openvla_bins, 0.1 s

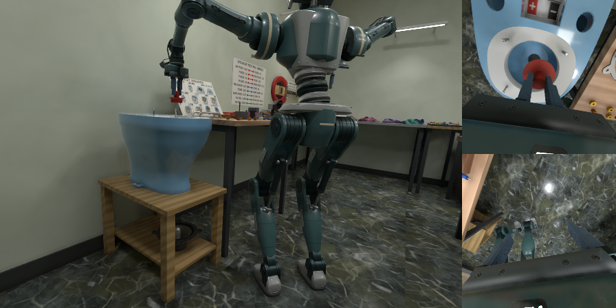R 559 -417 1427, -5 98 18, 97 1 23, 110. L -264 -297 1126, -5 98 18, 62 -11 78, 23. Base. Camera 846, 5 -98 -18

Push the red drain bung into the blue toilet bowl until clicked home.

128 128 128 128 128 128 255 128 140 123 128 127 127 21 128 128 128
